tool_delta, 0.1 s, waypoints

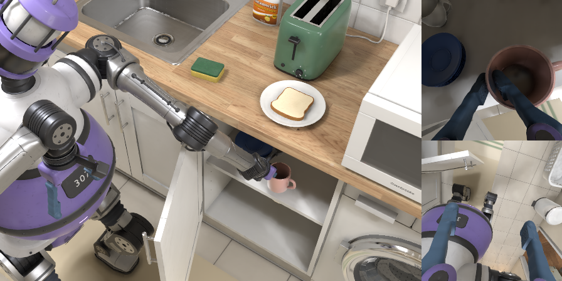R -278 842 579, 0 100 0, -56 0 -83, 100. L 216 1375 1049, 39 75 53, 77 5 -64, 4. Camera 1985, 0 76 65, 100 0 0

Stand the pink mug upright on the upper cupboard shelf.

R500499500 L507492523503500496496
